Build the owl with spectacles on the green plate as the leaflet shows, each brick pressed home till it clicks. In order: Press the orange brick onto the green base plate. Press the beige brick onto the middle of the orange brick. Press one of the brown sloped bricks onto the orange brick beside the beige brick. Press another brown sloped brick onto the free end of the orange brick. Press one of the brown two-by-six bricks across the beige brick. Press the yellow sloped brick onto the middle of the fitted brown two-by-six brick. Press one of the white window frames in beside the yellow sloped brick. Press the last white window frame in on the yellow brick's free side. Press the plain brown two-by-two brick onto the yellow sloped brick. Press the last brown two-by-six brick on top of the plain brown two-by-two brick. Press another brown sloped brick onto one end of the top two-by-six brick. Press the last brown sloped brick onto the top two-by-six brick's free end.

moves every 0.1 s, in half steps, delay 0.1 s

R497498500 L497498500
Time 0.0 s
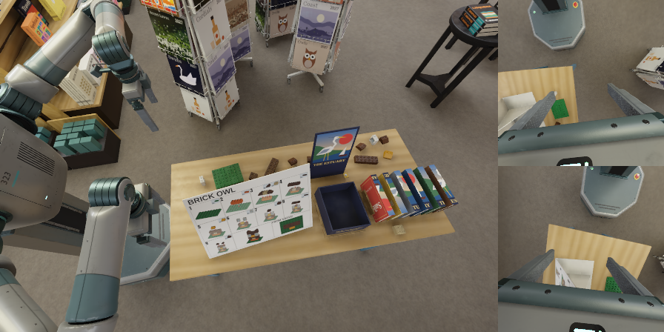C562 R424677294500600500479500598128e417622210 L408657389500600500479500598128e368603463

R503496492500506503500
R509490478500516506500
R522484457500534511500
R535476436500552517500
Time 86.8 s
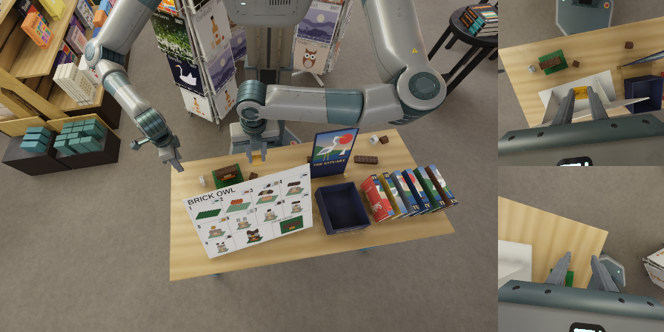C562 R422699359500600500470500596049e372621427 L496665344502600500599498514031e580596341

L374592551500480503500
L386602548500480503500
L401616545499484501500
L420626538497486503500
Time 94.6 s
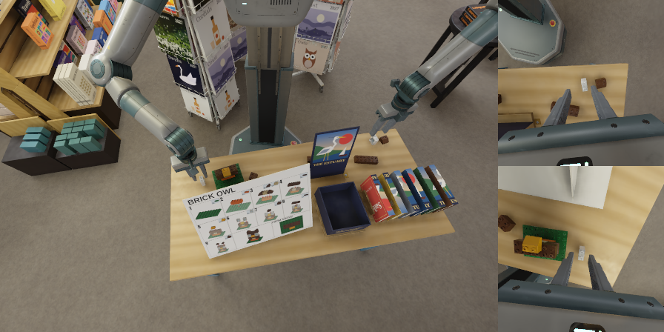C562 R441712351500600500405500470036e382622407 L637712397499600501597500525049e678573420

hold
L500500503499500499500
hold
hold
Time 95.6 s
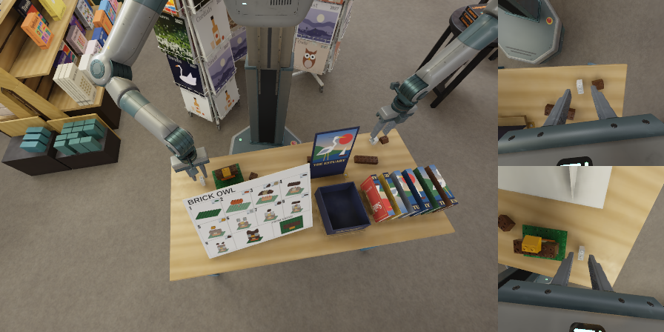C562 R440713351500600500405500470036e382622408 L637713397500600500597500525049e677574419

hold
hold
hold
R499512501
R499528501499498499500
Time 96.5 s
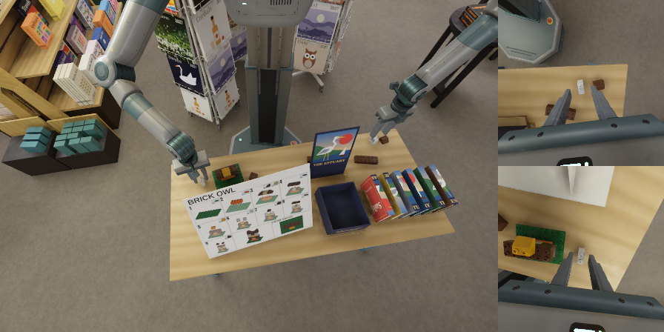C562 R440721351500600500405500469036e384625408 L637713397500600500597500525049e677574419

R497532503
hold
hold
hold
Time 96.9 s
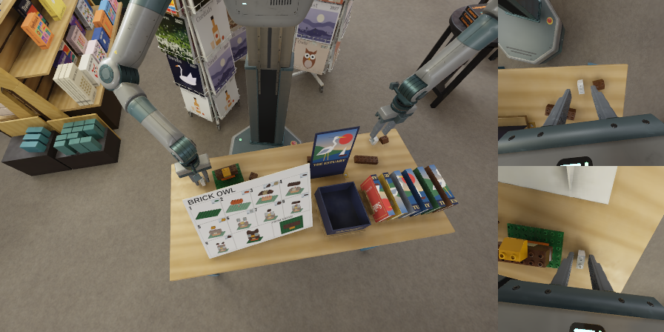C562 R440725351500600500405500469036e386627409 L637713397500600500597500525049e677574419

hold
R500498503500500500464
hold
hold
hold
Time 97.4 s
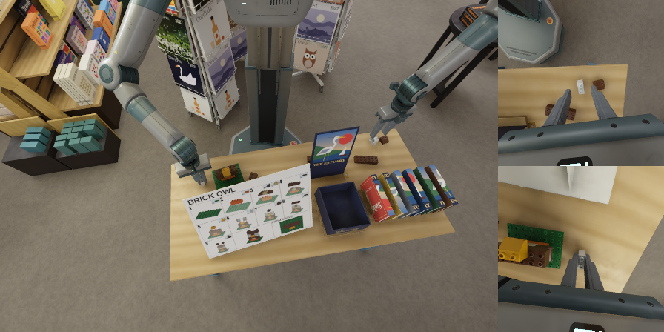C562 R440725351500600500405500469015e386627409 L637713397500600500597500525049e677574419

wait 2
R500488500
R500470500500498500500
R503452500500482500500e485472487
R508442500500458500500
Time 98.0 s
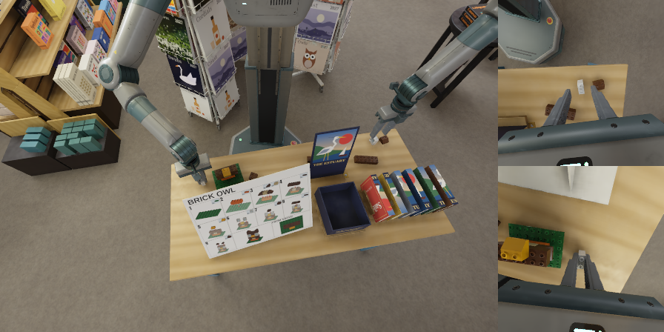C562 R440723351500600500405500468015e385625408 L637713397500600500597500525049e677574419

R514438500500432500500
R521434499500412500500 L499498501
R527432499500400500500
R531428501501396499500
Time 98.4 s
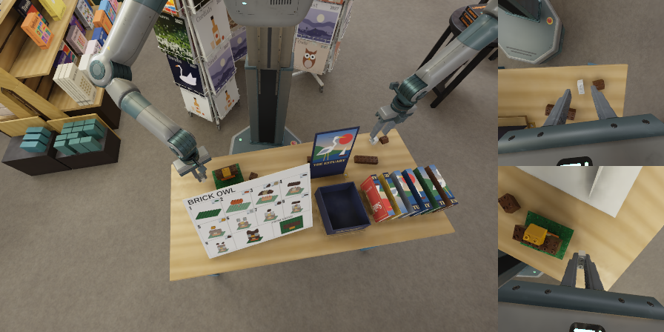C562 R443713350500600499424500435015e382618403 L637713397500600500597500525049e677574419

R540430504501394499500
R551434510501394499500
R561444514500396500500
R565452518500398500500
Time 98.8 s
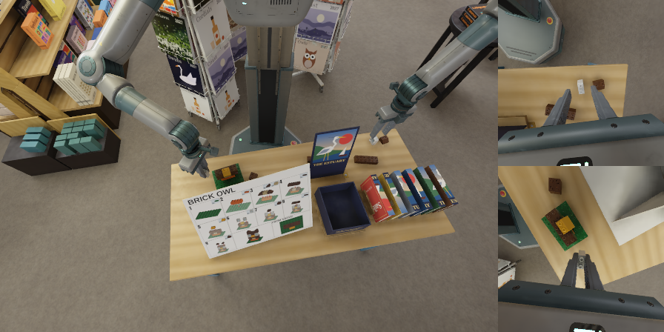C562 R450702351500600500473500404015e382612397 L637713397500600500597500525049e677574419

R558466517500408500500
R545486515501426501500
R529504511501450501500
R514514506
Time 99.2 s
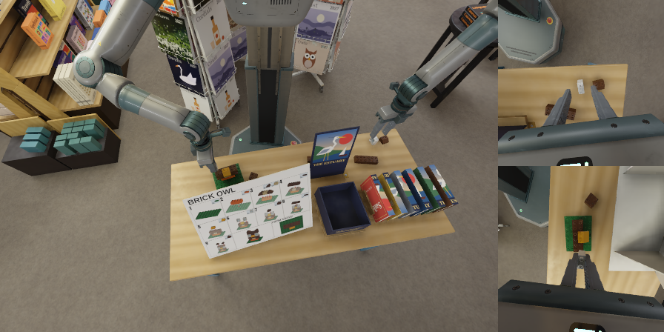C562 R459697353500600500522500403015e386609390 L637713397500600500597500525049e677574419

R504514504
hold
hold
R499500501499500499500
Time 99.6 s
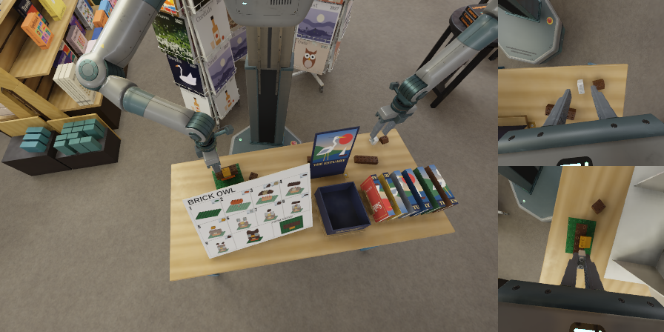C562 R460699353500600500530500405015e387610390 L637713397500600500597500525049e677574419

hold
hold
R497510503
R494520503
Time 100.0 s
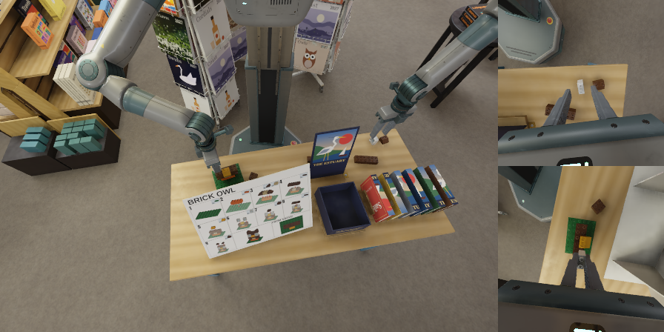C562 R460699353500600500530500405015e387610391 L637713397500600500597500525049e677574419

R494530503
R496532501500498500500e509508497
R500530503
R501526501
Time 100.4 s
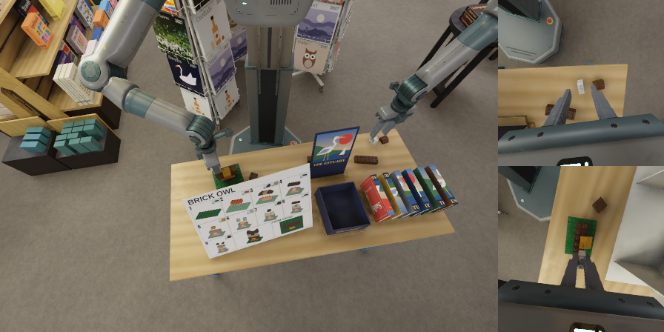C562 R460705353500600500530500405015e388612391 L637713397500600500597500525049e677574419

R501520501
R500514503
R500512503
R499512501
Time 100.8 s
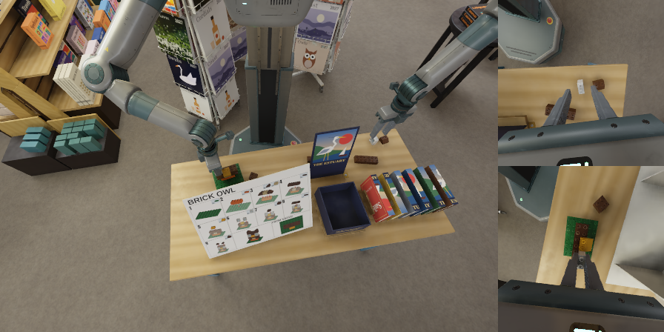C562 R460707353500600500531500405015e389613391 L637713397500600500597500525049e677574419

R499516501
R499520501
hold
hold
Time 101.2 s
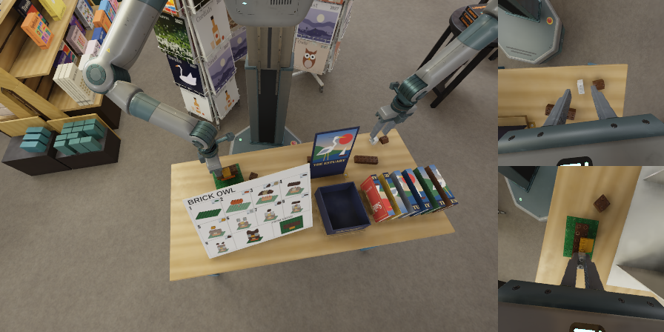C562 R460709353500600500530500405015e389614391 L637713397500600500597500525049e677574419

R498506504
R498502504
R498500504
hold
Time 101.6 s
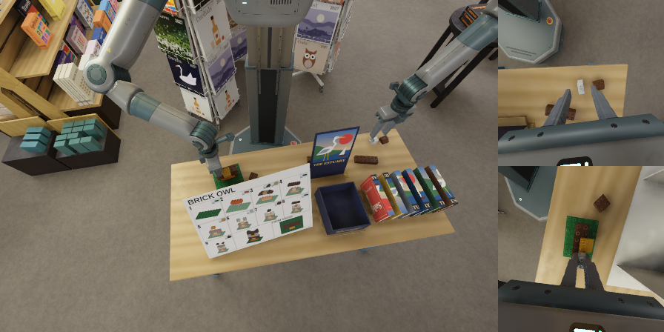C562 R460709353500600500530500405015e389614391 L637713397500600500597500525049e677574419

hold
L498510504500500500481
L499526501
L499544501e488532470
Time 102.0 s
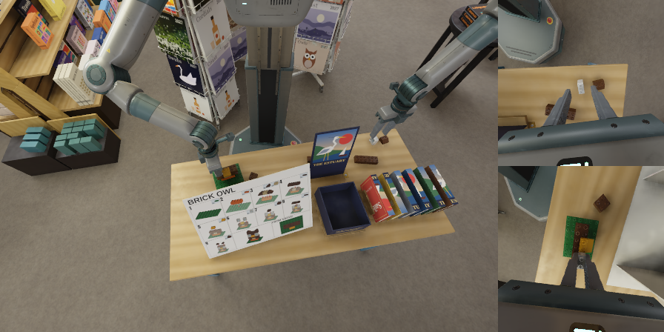C562 R460709353500600500530500405015e389614391 L637713397500600500597500525031e677575419

R499500501 L499554501e485540467
L499554501e484540466
L499546501
L497530503
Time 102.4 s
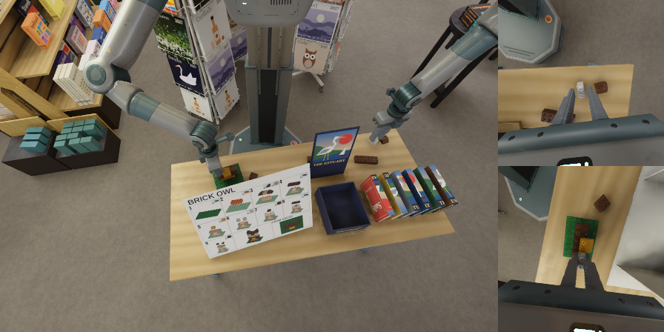C562 R460709354500600500530500405015e389614391 L637722397500600501597500525030e675581414

L499514501
hold
hold
hold
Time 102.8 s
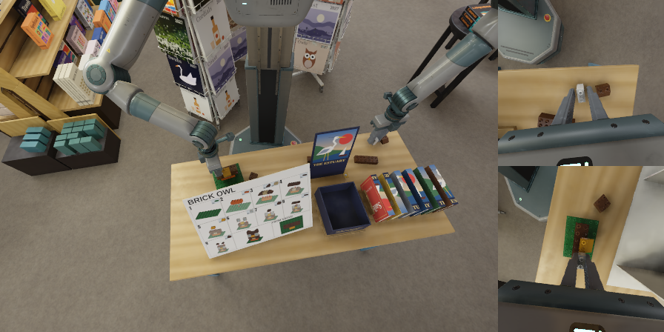C562 R460709354500600500530500405015e389614391 L637725397500600501597500525030e674583413

R499500501500500500537 L499498501497500500471
hold
hold
L499498501500500500500
R499494501
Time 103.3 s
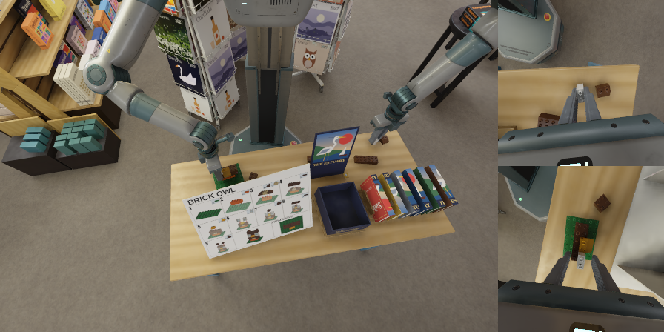C562 R460709353500600500530500405052e389614391 L637725397500600500597500525015e674583413

R499478501
R497458500500504500500 L499494501
R485434495500516500500 L496480501
R466422488500534500500 L487464501500502500500
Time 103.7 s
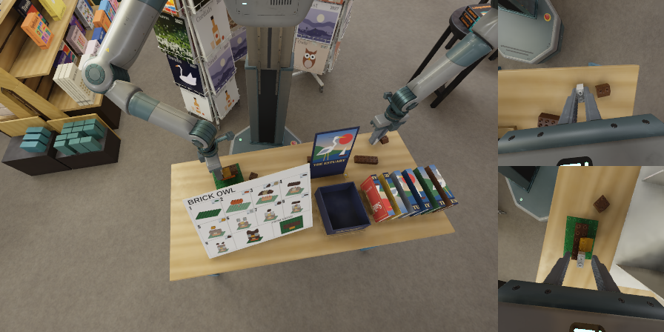C562 R460706353500600500529500404052e388612391 L637725397500600500597500525015e674582413

R440432469500560500500 L451458498500512500500
R419456456500584500500 L411462494500522500500
R406488446500598500500 L370470489500534500500
R408510444500600500500 L346474487499540499500
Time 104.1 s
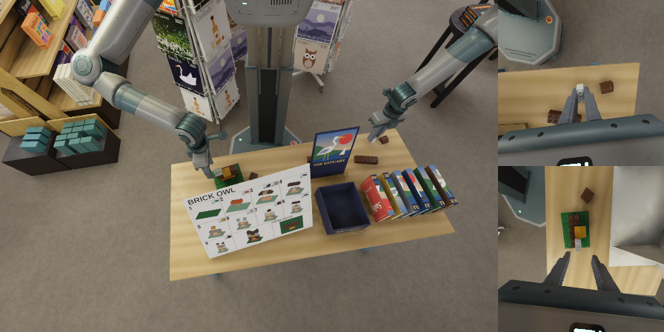C562 R451696348500600500495500400052e381608394 L629719396500600500598500518015e674583411

R422520453500586500500 L335478487499542499500e451572420
R439516465500566500500 L332480487497542500500e438578410
R462510481497540500500 L331480488499540501500
R480504491 L329478489499540501500
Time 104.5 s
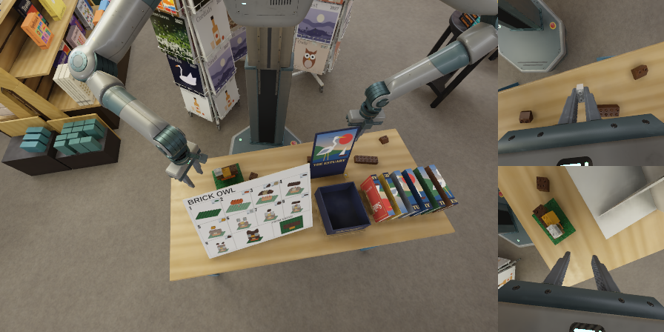C562 R439698340500600501451501413052e379609398 L602716393500600499600500494015e665595398

L329476489499540501500
L331476488499540501500
R499498501500500500500 L332476484499540501500e369574393
L331476482500538500500e357564388
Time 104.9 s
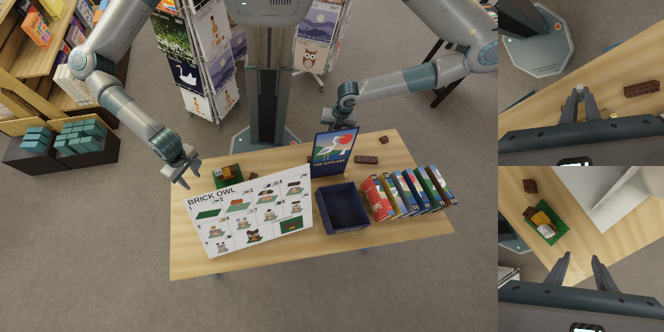C562 R437699339500600500446500416052e379609398 L575712391499600499596500472015e648609382

L332476478500540500500
L334476474500540500500
L334476468499542501500
L335478464499542501500
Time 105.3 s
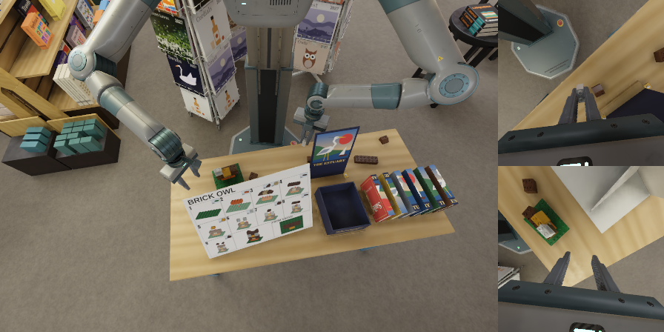C562 R437699339500600500446500416052e379609398 L544708386499600499586500449015e622617365

L337478457500544500500
L340476451500546500500
L341472444500546500500
L344470441500546500500
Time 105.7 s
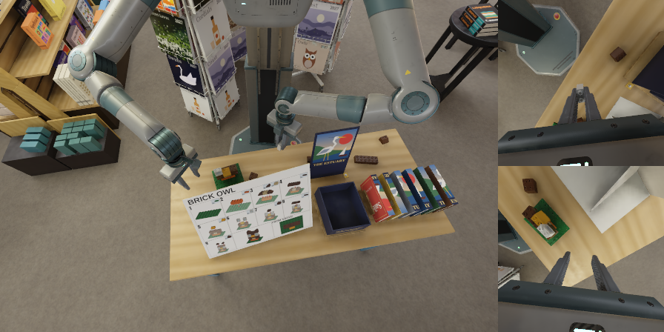C562 R437699339500600500446500416052e379609398 L521705380499600499572500431015e595616353

R503498503 L347466436500548500500
L350464433500548500500
L353464430500548500500
L361466431500546500500
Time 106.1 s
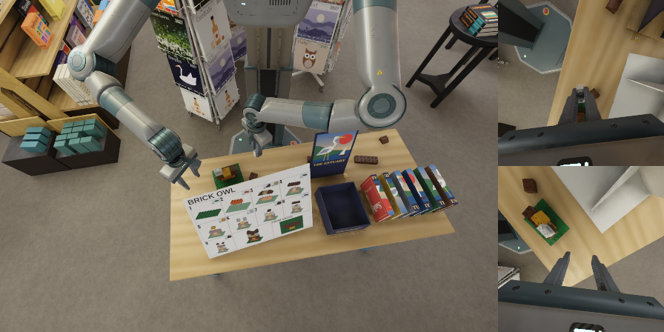C562 R437699339500600500446500416052e379609398 L496700369500600500551500414015e571608346

L384478442500538500500
L413490456500528500500
L450504473499518501500
L478510488
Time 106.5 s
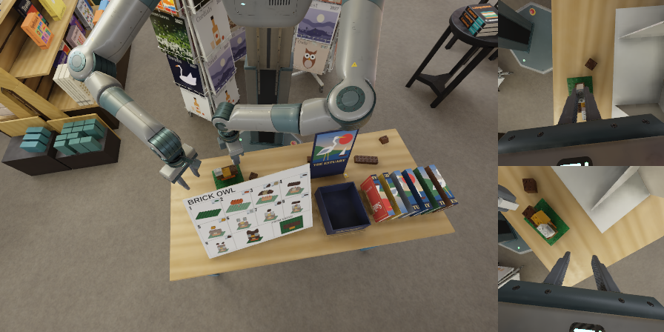C562 R437699340501600500446500416052e379609398 L477697359501600500533500405015e555603345

L494510497
hold
hold
hold
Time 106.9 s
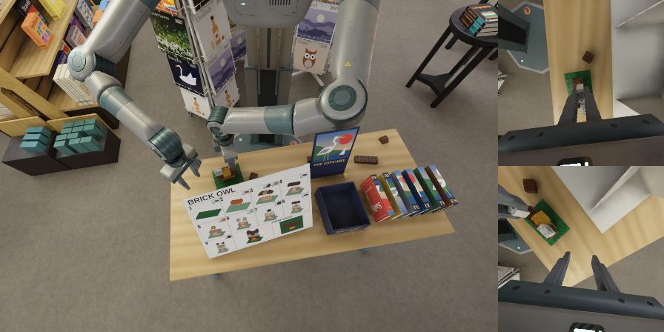C562 R437699340500600500446500416052e379609398 L475699358500600500530500405015e555604345

hold
hold
L504498502
R504496502 L507498502
R507496502 L507498502
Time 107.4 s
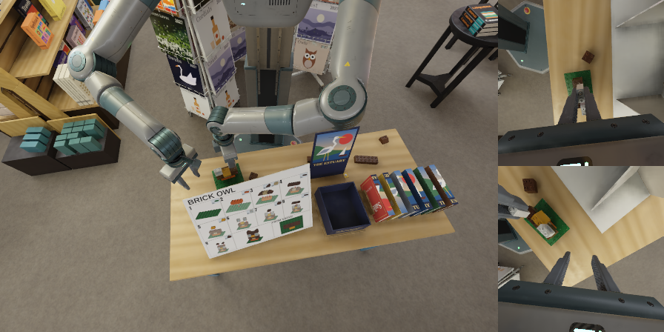C562 R437699340500600500446500416052e379609398 L475699358500600500530500405015e555604345

hold
R504498502
hold
R501498501
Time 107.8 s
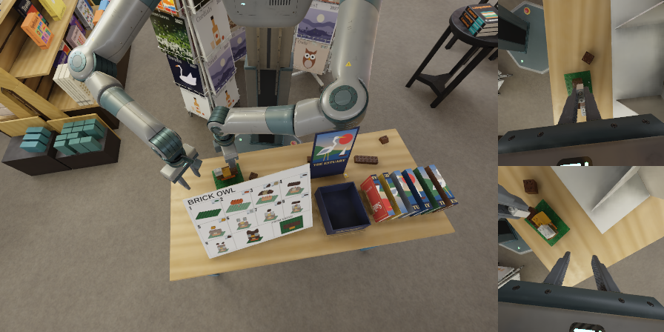C562 R437699339500600500446500416052e379609398 L476699358500600500530500405015e555604345

hold
L503502503
L504512504500498500500
L503524506
L503532506
L500532503
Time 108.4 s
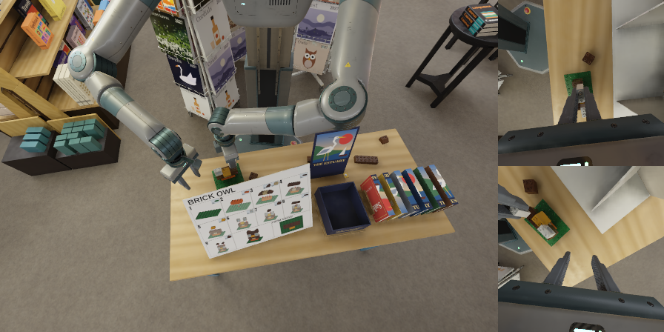C562 R437699339500600500446500416052e379609398 L476702359500600500531500405015e555606346

L499526501
L499522501
L500518500
L501514501
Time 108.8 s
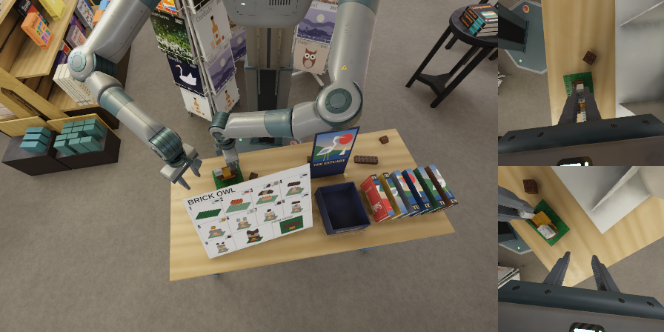C562 R437699339500600500446500416052e379609398 L475707359500600500531500405015e554608348

L501512501
L501512501
L501516501e501518510
L503518503e501518510
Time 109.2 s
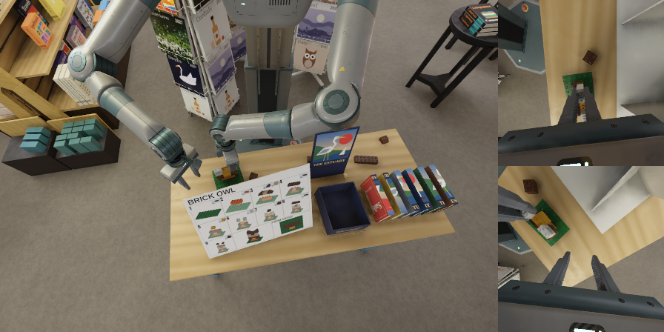C562 R437699339500600500446500416052e379609398 L475709358500600500531500405015e554610348

hold
L503510503
L503504503
L503500503
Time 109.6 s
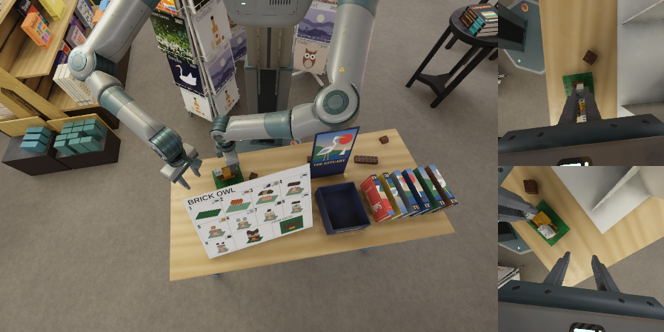C562 R437699340500600500446500416052e379609398 L475709358500600500531500405015e554610349

hold
hold
hold
L503500503500500500537
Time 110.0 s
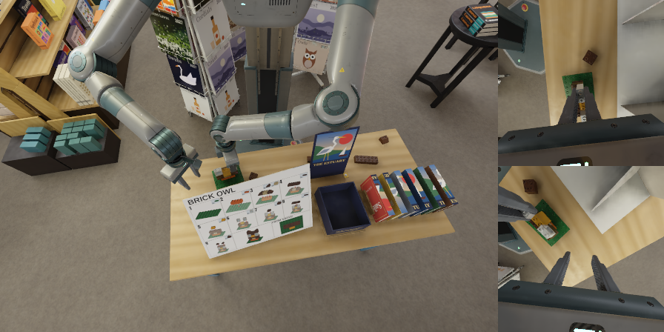C562 R437699339501600500446500416052e379609398 L475709358500600500531500405015e554610349

hold
L501498501
hold
L501488501
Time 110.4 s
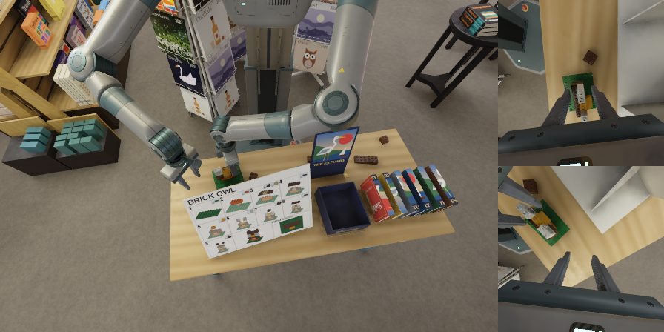C562 R437699339500600500446500416052e379609398 L475709359500600500531500405052e554610349

L501472501
L511450500500496500500
L528428498501486501500
L560420493500470503500
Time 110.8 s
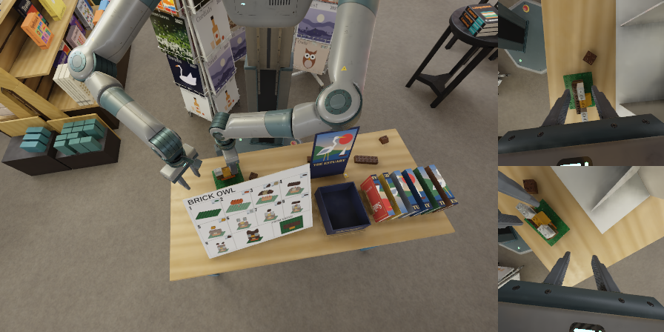C562 R437699339501600500446500416052e379609398 L476703358500600500533500406052e556607347

L598430487500448503500
R511494500500502500500 L632446482499432501500
R527488499500506500500 L652460479499422501500
R551482498500510500500 L660468479500420500500
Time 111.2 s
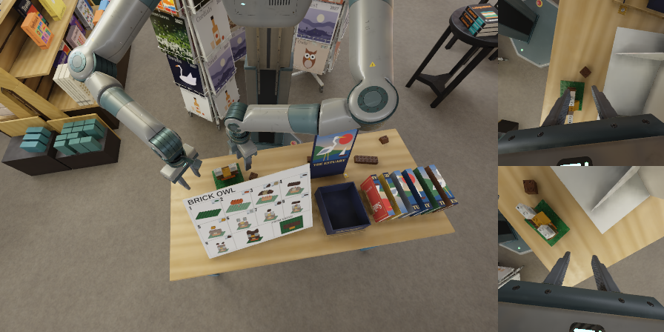C562 R440698339501600500445500417052e380609397 L498692355498600499566500425052e576603343

R579476499499512501500 L662474478500420500500
R607476505 L662480478500422500500e666498535
R633480511500502500500 L662484478499424501500e665496545
R648490522500494500500e586528440 L663486479499426501500
